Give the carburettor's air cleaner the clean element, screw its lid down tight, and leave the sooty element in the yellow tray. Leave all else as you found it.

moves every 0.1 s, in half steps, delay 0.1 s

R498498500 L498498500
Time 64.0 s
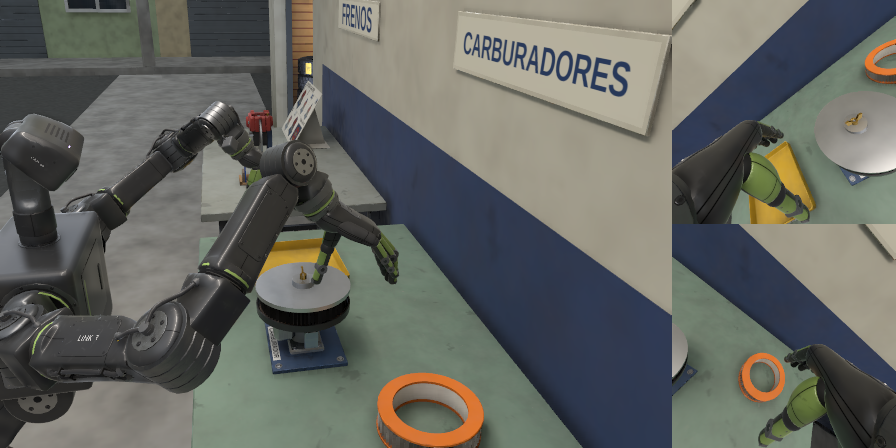C523 R507605453499600501598500522096t515488623i521606624m504606625r487607622l472604602e451600393 L463613548501600500403500477096t515512623i521394624m504394625r487393622l472396602e397596598

Lm500502500
Li498500500m500519499r500511501l500502501
Li496500500m500544485r500542494l502524507
Li495500500m502556462r502564467l506554496
Lm502543456r503553448l507562468
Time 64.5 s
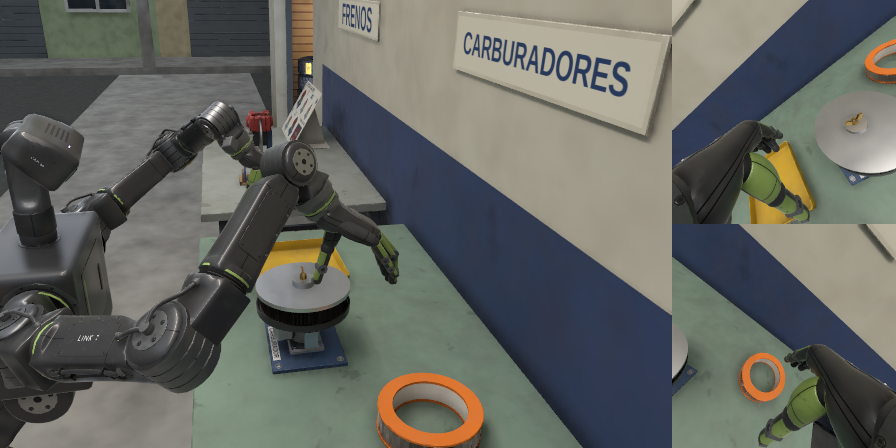C523 R507605453499600501598500522096t515488623i521606624m504606625r487607622l472604602e451600394 L463613548500600500403500477087t515512623i518395624m504426619r487420621l473409608e397596598

Li498500500m502520467r502525452l504540454
Ll502514464
Lm500501493
Lm500500495r500500498l501500497
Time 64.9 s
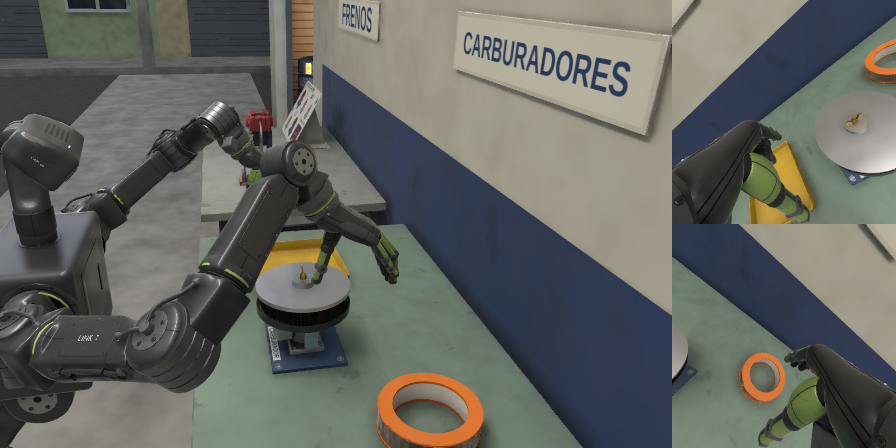C523 R507605453499600501598500522096t515488623i521606624m504606625r487607622l472604602e451600394 L463613548500600500403500477071t515512623i516395624m506457578r490460568l478462565e397596598

Lr500500499l501500498
Ri501500500r500489501l500498501 Ll501500498
Ri502500500m501500500r500458494l502476507
Rm502500500r502436467l506446496 Ll500500498
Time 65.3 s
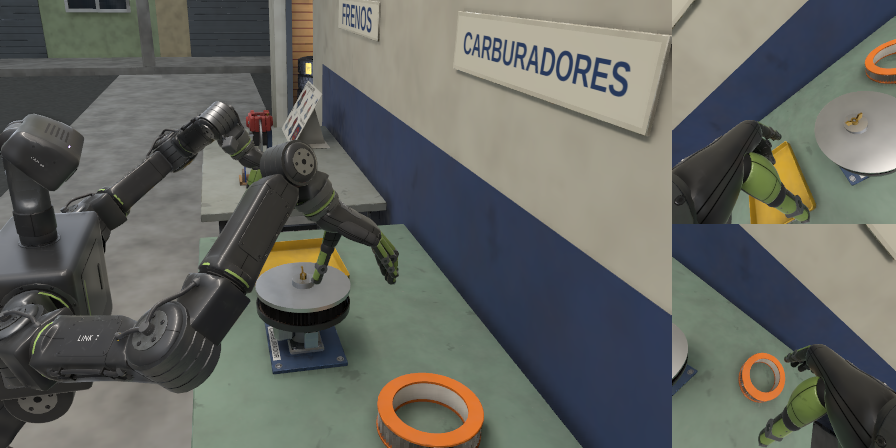C523 R507605453499600501598500522096t515488623i522605624m504606625r487601622l472603603e451600394 L463613548500600500403500477072t515512623i516395624m506457574r490460566l479462562e397596598

Rm502500500r503447447l507438468
Ri501500500r502475452l504460454
Ll500499499
Rl501500485
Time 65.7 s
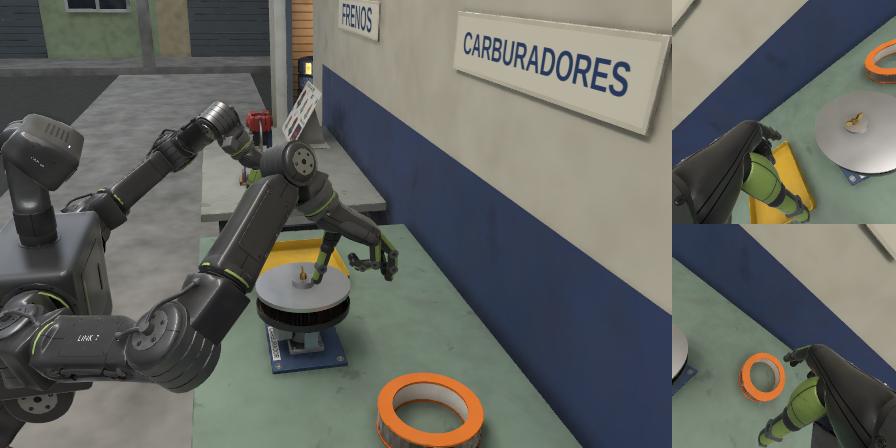C523 R507605453499600501598500522096t515488623i523605624m506606625r490540571l478538570e451600394 L463613548500600500403500477072t515512623i516395624m506457574r490460566l479462561e397596598

Rr500500498l501500497
R498494498l501500498 L498494498
R498482498e500486500 L498482498e500484500
R498468500r500500499l500500498e500470500 L498468500e500470500
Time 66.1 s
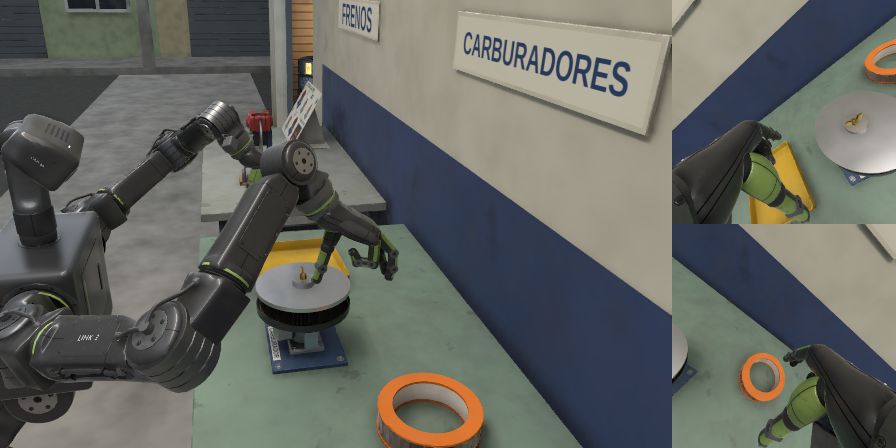C523 R507605452499600501598500522096t515488623i524605624m506606625r490540567l479539562e451600394 L463612548500600500403500477072t515512623i516395624m506457574r490460566l478461560e397596598

R498456500l500500498e500458502 L498456500e500460500
R498446500e501454504 L498448500e502456498
R496448501e501454504 L498448498e502456498
R496456499e500460500 L498456498e502460500
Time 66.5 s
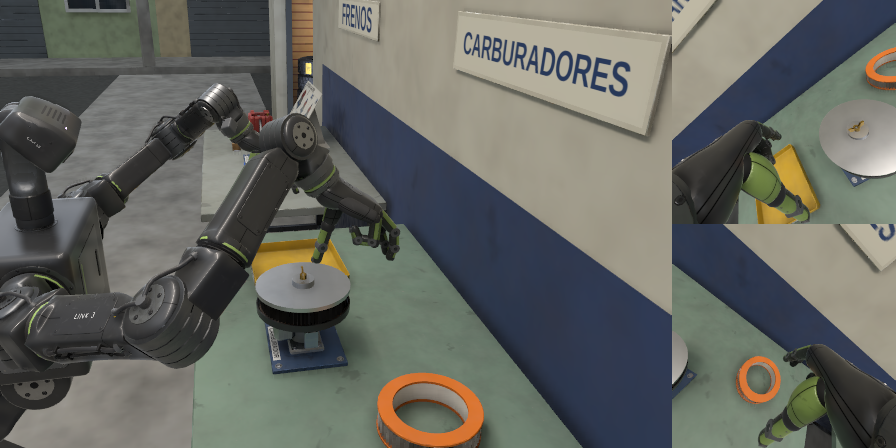C523 R507594453500600501598500522096t515488623i524605624m506606625r490540566l478539560e451591394 L463602548500600500403500477072t515512623i516395624m506457574r490460566l478461560e397588598

R498462498e500462500 L498460500e500462500
R498462498e500462500 L498460500e500462500
R498462500e500464500 L496462501e500462500
R498460500e502462500 L496460499e500462500
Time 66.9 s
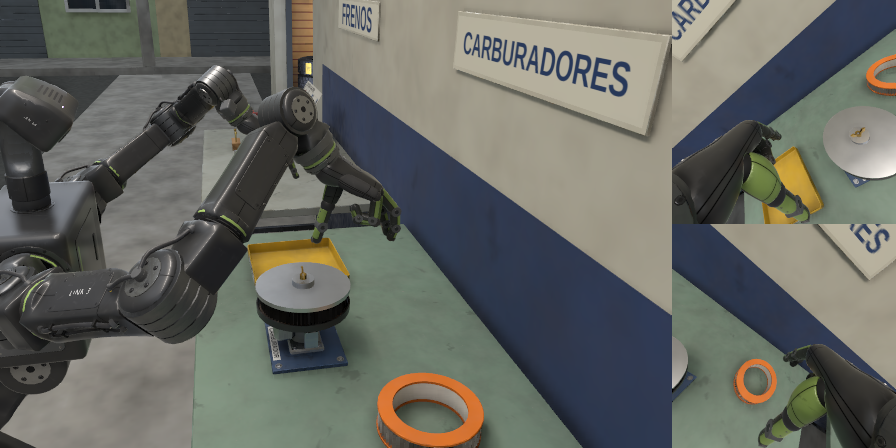C523 R507586453499600501598500522096t515488623i524605624m506606625r490540566l478539560e451582394 L463593548500600500403500477072t515512623i516395624m506457574r490460566l478461560e397579598

R498458500e500460502 L498458498e502460500
R498458498e500460500 L498458500e502460500
R498466498e502466498 L498466500e500464502
R498480500e501478496 L498480500e499476504
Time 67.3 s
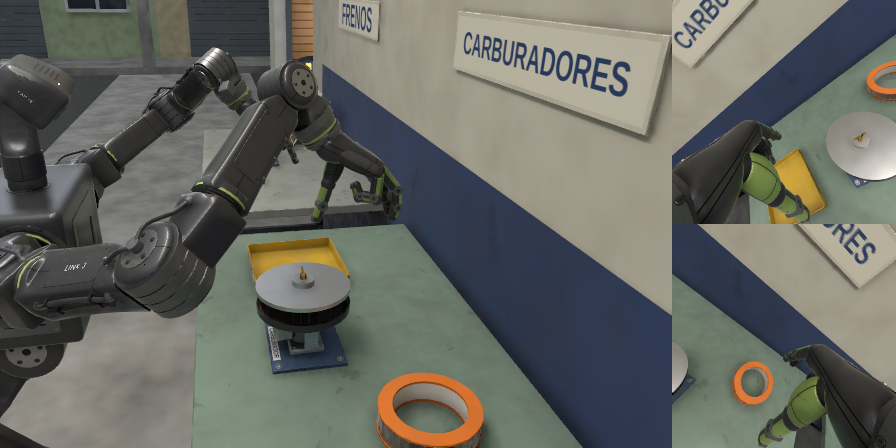C523 R507577453499600501598500522096t515488623i524605624m506606625r490540566l478539560e451573394 L463585548500600500403500477072t515512623i516395624m506457574r490460566l478461560e397570598

hold
hold
R496496499
hold
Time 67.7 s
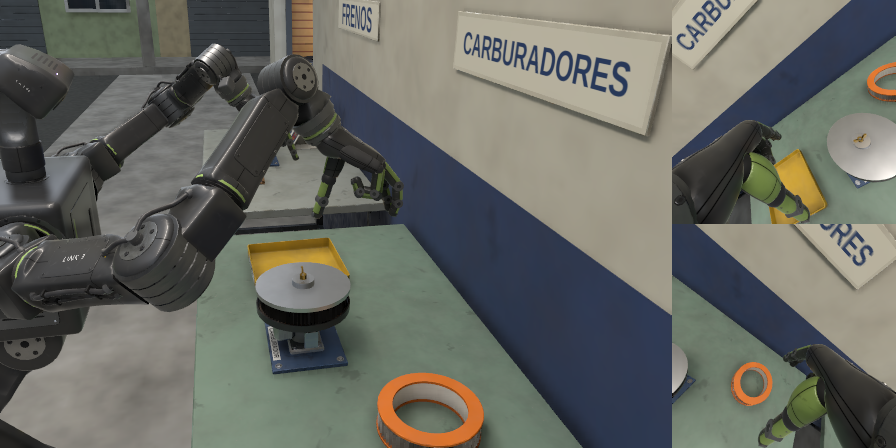C523 R508576453499600500598501522096t515488623i524605624m506606625r490540566l478539560e451571393 L463584548500600500403500477072t515512623i516395624m506457574r490460566l478461560e397567598

hold
B499504500
L498498498 B496516500
B492530500
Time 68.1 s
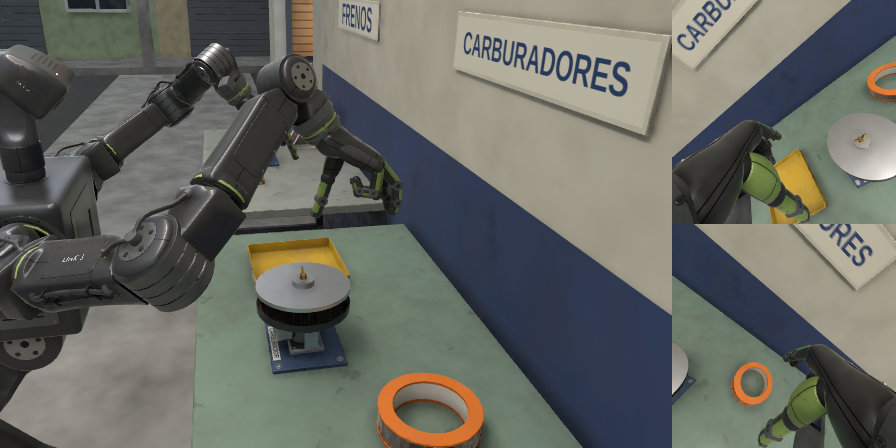C523 R507576453499600501598500522096t515488623i524605624m506606625r490540566l478539560e451571394 L463583548500600500403500477072t515512623i516395624m506457574r490460566l478461560e397567599

B490540500
B489540500
B491532500
B496517500
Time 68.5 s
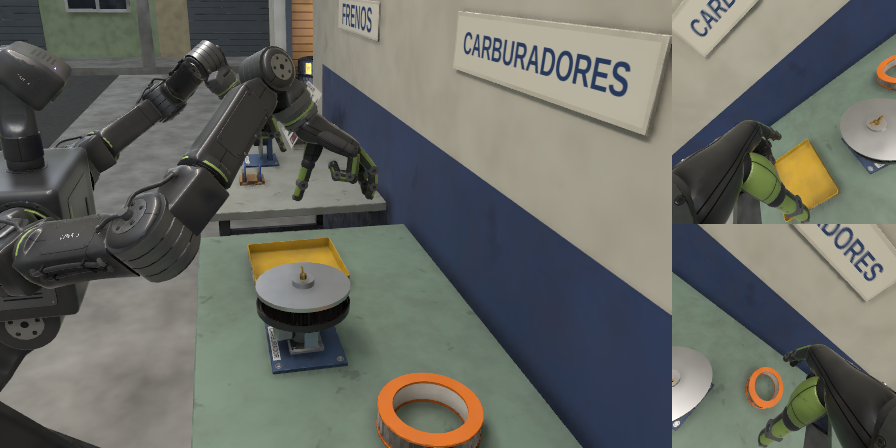C523 R498575471500600500597500522096t515488623i524605624m506606625r490540566l478539560e443570408 L454584566501600499403501477072t515512623i516395624m506457574r490460566l478461560e389567613

hold
hold
hold
hold
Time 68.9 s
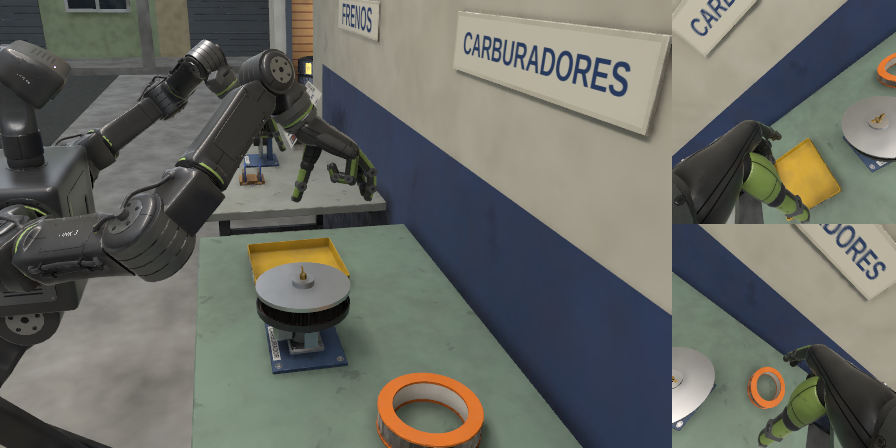C523 R499577469499600501598501522096t515488623i524605624m506606625r490540566l478539560e441571411 L455583564500600501403500478072t515512623i516395624m506457574r490460566l478461560e388567616

hold
hold
hold
hold
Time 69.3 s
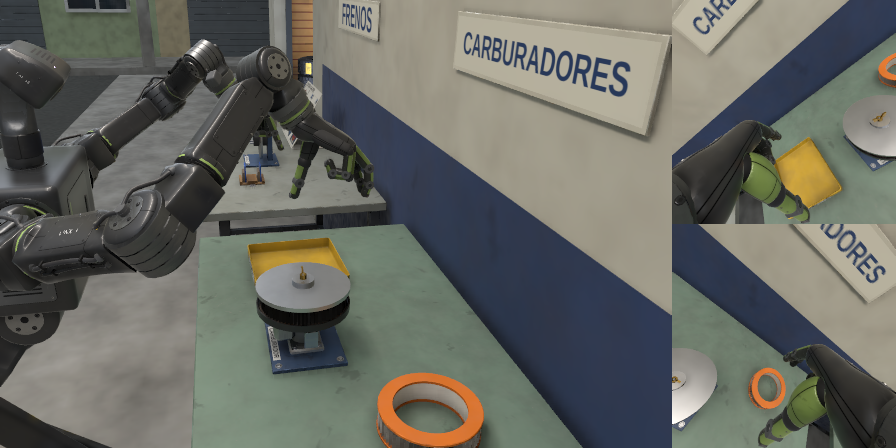C523 R497576472500600500597500522096t515488623i524605624m506606625r490540566l478539560e441571412 L453583567501600500403501477072t515512623i516395624m506457574r490460566l478461560e387567617

hold
R487518484500504500500t500502501i500497501m500498500 L507514481500504498500t500498501i500502501
R475538469500508500500t500512501i500485501m500488500 L517534463499508496500t500488501i500511501
R467558455500510500500t500511501 L528552443501510494500
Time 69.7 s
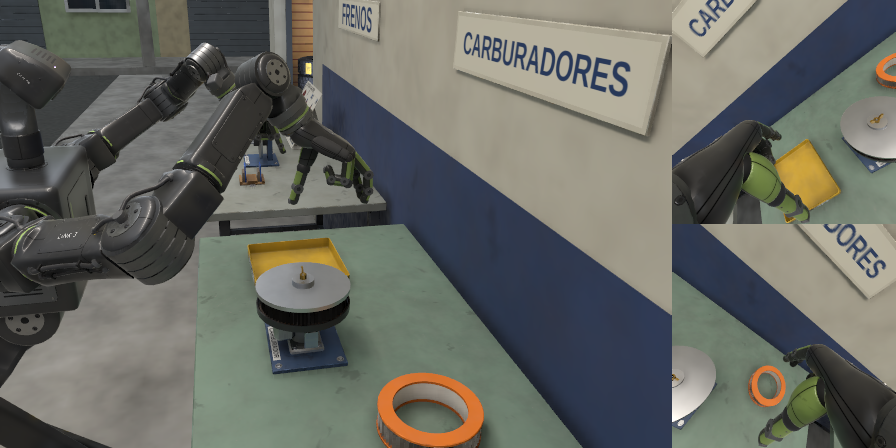C523 R496579469500600500598500520096t515489623i524604625m506605625r490540566l478539560e441572410 L455586564501600500402501479070t515512623i516396624m506457574r490460566l478461560e388568616

R461572445500512500500t500512501m500488500 L536562432501512492500t500487501i499514501
R461576441500514500500t500505501i500501500m500498500l501500499 L537566427501512492500i499513500
R459578442500514500500t500517501i500495501m500492500r500501498l501500498 L537566427501514492500t500495498i500513500
R457578444500514500500t500504500i500497500m500498500r500501500l500500499 L537568427501514492500t500491500i500510500e547522466
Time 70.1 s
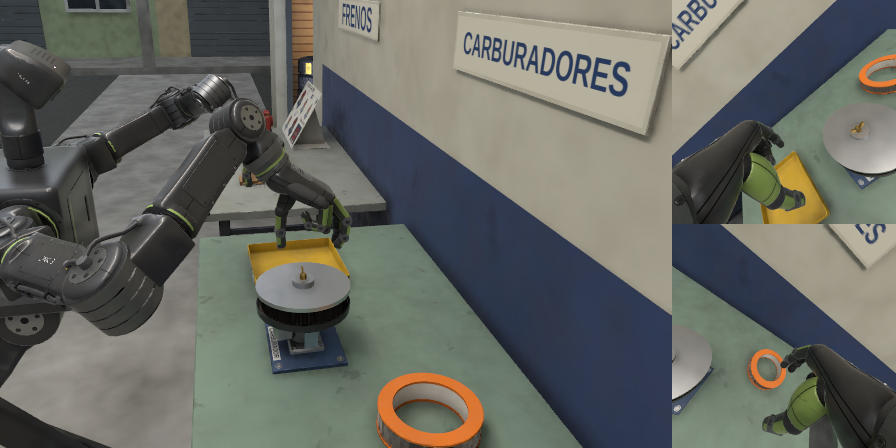C523 R488595457500600500599500510076t515502625i524592626m506593625r490540566l479539560e434581396 L464600549506600500401506488047t515497625i515414626m506457574r490460566l478461560e397572612

R457576446500514500500t500512500i500492500m500493500r500500498l500500498 L536568430499514492500t500489500i500505500
R459576446498514502500t500493499i500502499m500501500r500500501l500500501 L536566432499514492500t500492500i500508499r500500499l501500499
R461572447498512502500 L538566431501514492500t500498500i500501500l501500500
R467558459500510500500 L538568431501512492500t500500499i500501500
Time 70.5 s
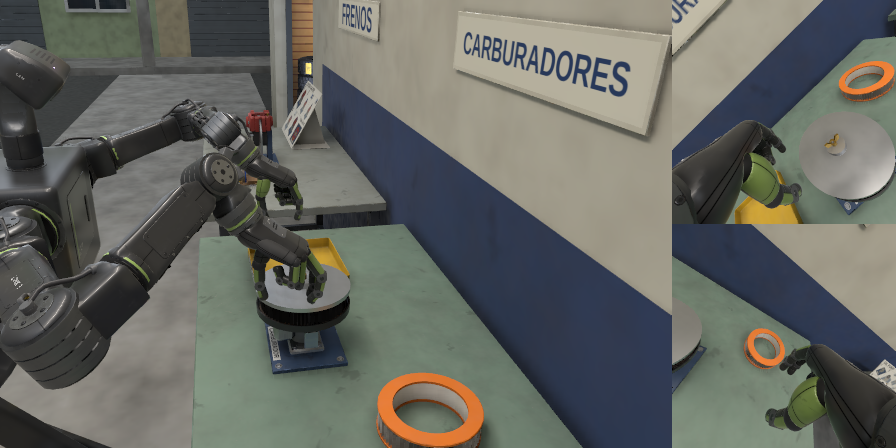C523 R480613445500600500600500500064t515509625i524587626m506589625r490540565l479539559e422589383 L473615533512599500401512499032t515487625i515424625m506457574r490460566l479461559e408578604

R475540469500508500500r500500501 L536564434499512492500t500499500i500497501
R486520486 L529550449499510492500i500498500e529526463
L519536467499508494500
L510518484
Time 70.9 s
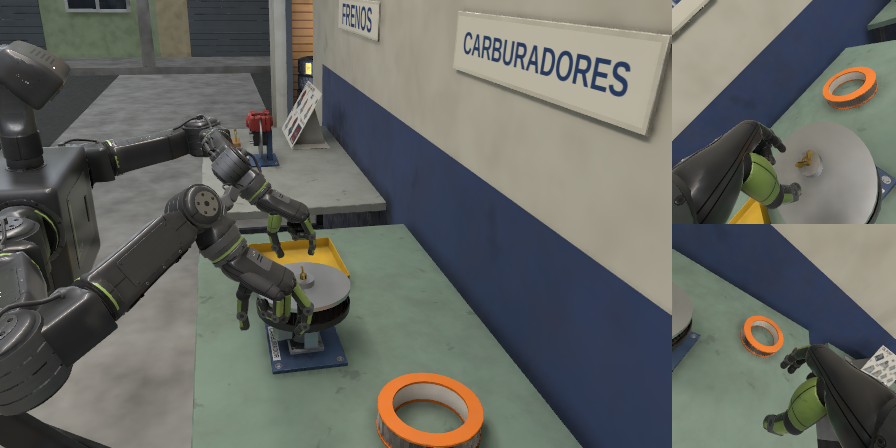C523 R476621439500600500600500495072t515503625i524590625m506590625r490540566l479539560e413593377 L480628519516599499402516508032t515486624i515421625m506457574r490460566l479461560e417586594

hold
hold
hold
hold
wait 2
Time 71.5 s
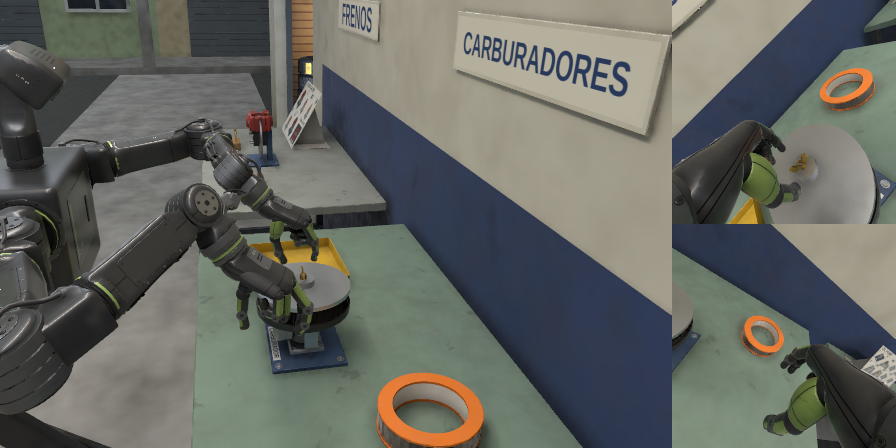C523 R476621439500600500600500495072t515503624i524590625m506590625r490540566l479539560e413593377 L481630518517599498402517509032t515486624i515421625m506457574r490460566l479461560e418587592

L496496503
R496496503 L497494505
hold
R496496503 L496498503
hold
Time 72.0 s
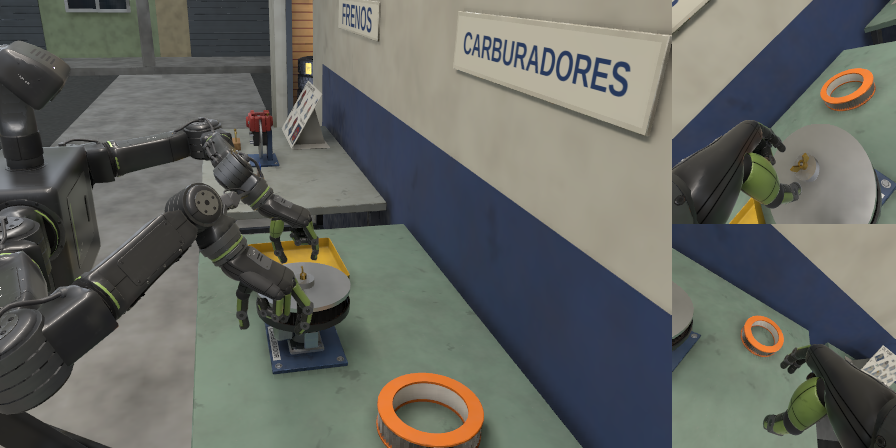C523 R475620439500600500600500495072t515503624i524590625m506590625r490540566l479539560e413593377 L481629518517599498402517509032t515486624i515421625m506457574r490460566l479461560e418587593

hold
L491506509
L486514516
L486520514
L491524509
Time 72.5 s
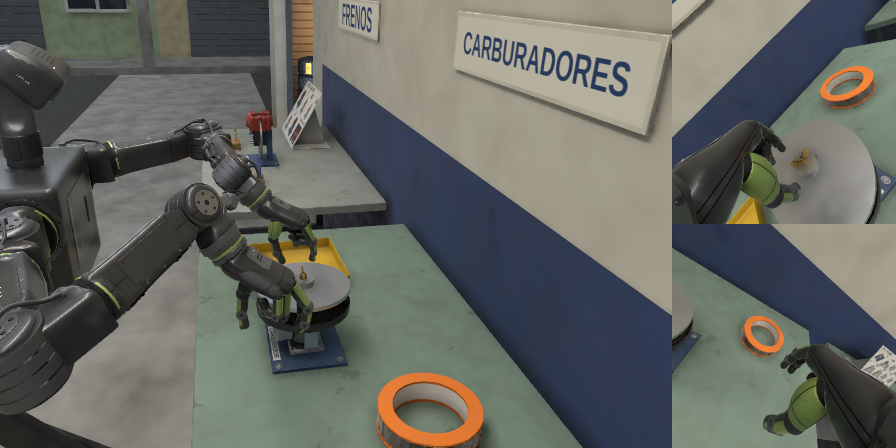C523 R475620439500600500600500495072t515503624i524590625m506590625r490540566l479539560e413593377 L480631520517599498402517509032t515486624i515421625m506457574r490460566l479461560e417588594

L495526505
L494522501
L490514500
L484502499
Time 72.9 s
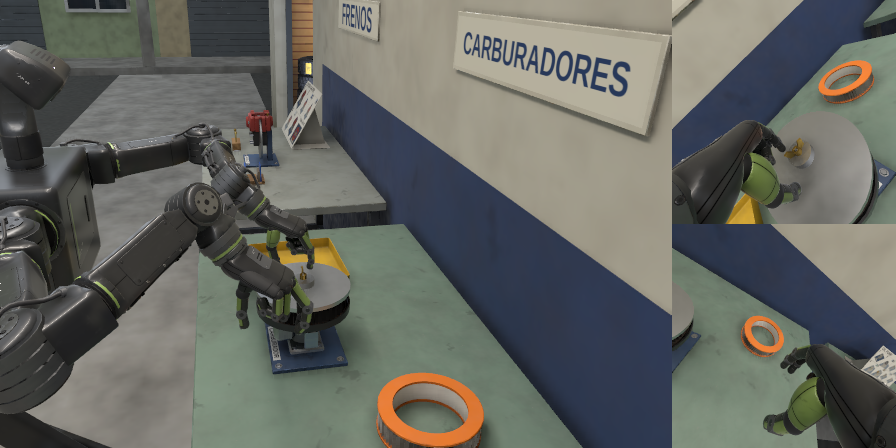C523 R475620439500600500600500495072t515503624i524590625m506590625r490540566l479539560e413593377 L479637521517599498402517509032t515486624i515421625m506457574r490460566l479461560e416591596

L484498499
L486498498
hold
hold
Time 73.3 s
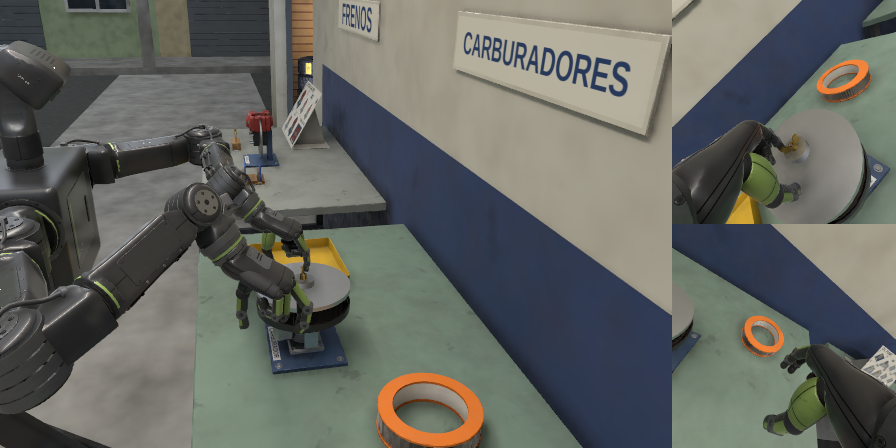C523 R475620439500600500600500495072t515503624i524590625m506590625r490540566l479539560e413593377 L476637520517599498402517509033t515486624i515419625m506457574r490460566l479461560e416592596

Li501504500
hold
L494496501i501505500
L488496498
L481494497i501506500
L477494495i501508500
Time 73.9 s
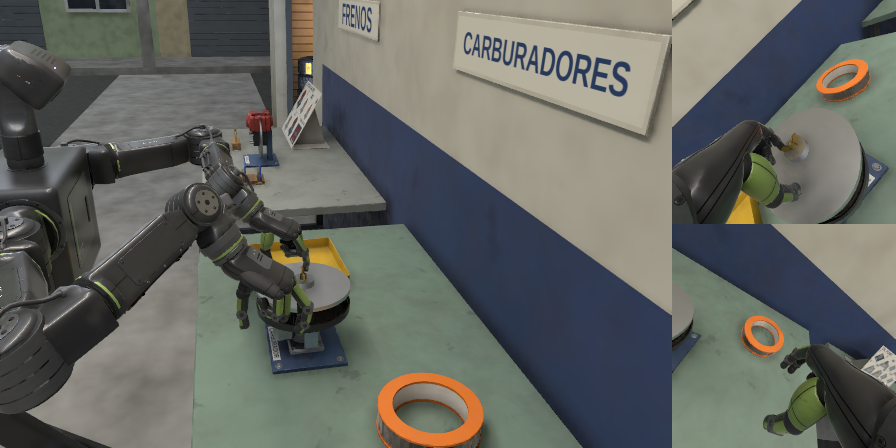C523 R476621439500600500600500495072t515503624i524590625m506590625r490540566l479539560e413593377 L475637520517599499402517508034t515486624i515416625m506457574r490460566l479461560e416592596

L477494494i501512500e500494500
L475494494i501516500e498492502
L472494492i502520500
L470494492i503524499
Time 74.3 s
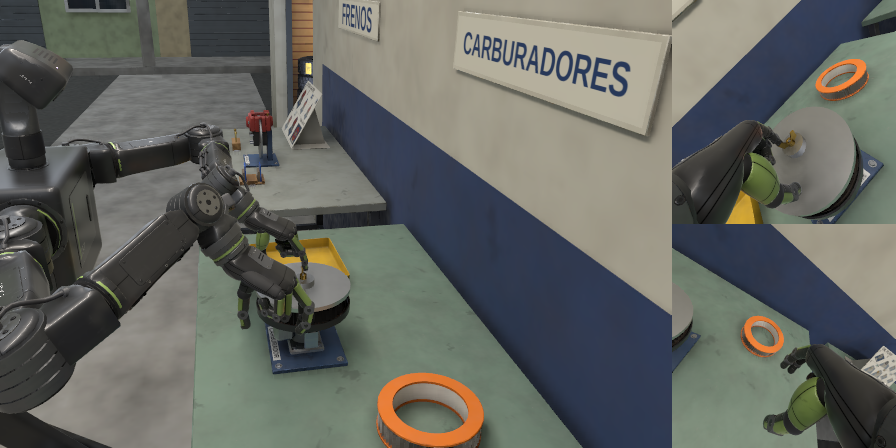C523 R476621439500600500600500495072t515503624i524590625m506590625r490540566l479539560e413593377 L473637520517599499402517508039t515486624i513408625m506457574r490460566l479461560e416591596

L472492488i504529499
L471492470i505533498
L474492451i505535497
L503494453i502512498
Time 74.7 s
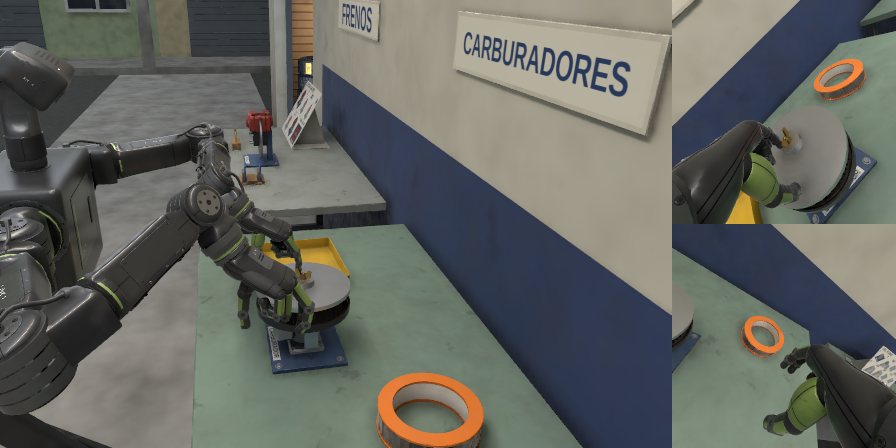C523 R476620440500600500600500495072t515503624i524590625m506590625r490540566l479539560e413593377 L469637517516599498402516508030t515486624i515425625m506457574r490460566l479461560e417591595

L529502465i499490502
L542502485i498484503
L544500507i498486502e505498491
L541496528i499493501e495492509
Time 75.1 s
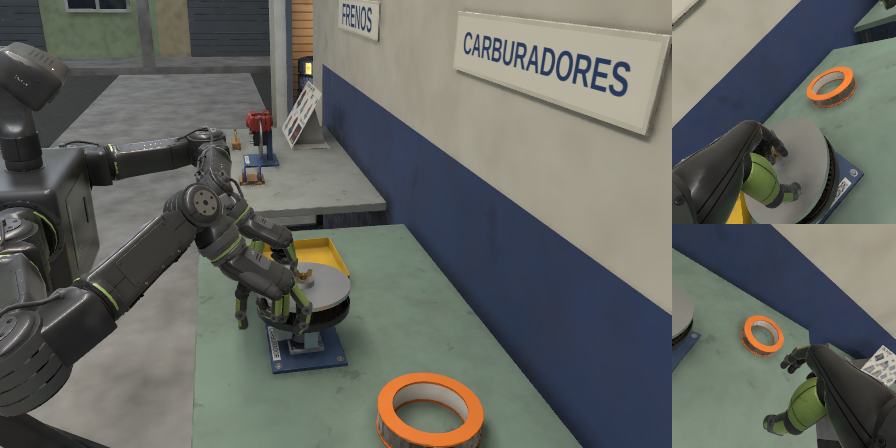C523 R475621439500600500600500495072t515503624i524590625m506590625r490540566l479539560e413593377 L473637509517599499402517509028t515486625i516428625m506457574r490460566l479461560e421591587

L531494544e488500524
L506496552e480504538
L477494550
L458496529
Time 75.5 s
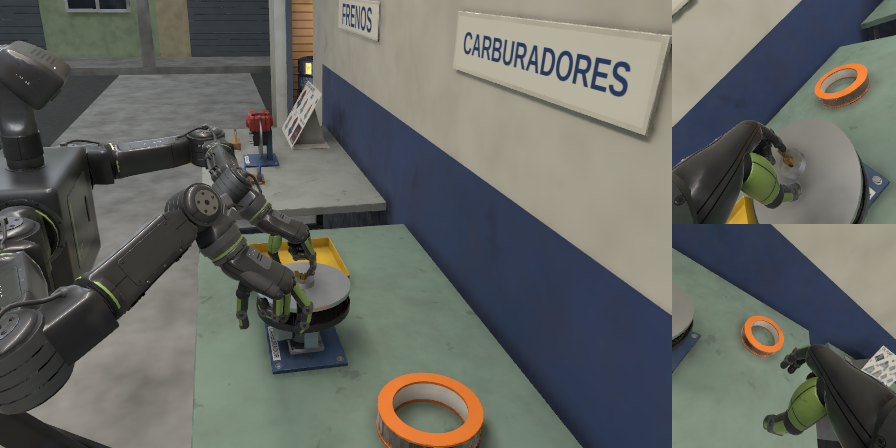C523 R475620439500600500600500495072t515503624i524590625m506590625r490540566l479539560e413593377 L480637517517599498402517509032t515486624i516421626m506457574r490460566l479461560e418591592

L448498504i499502499
L463498494
Li500505499
Li500505500
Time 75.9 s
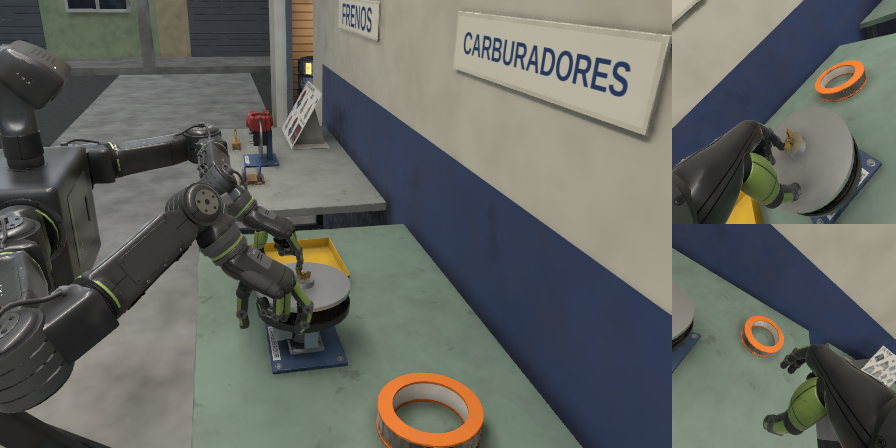C523 R475620439500600500600500495072t515503624i524590625m506590625r490540566l479539560e413592377 L472637520517598498402517508034t515486624i514418625m506457574r490460566l479461560e415591597

hold
hold
L492498475i501504500
L493496453
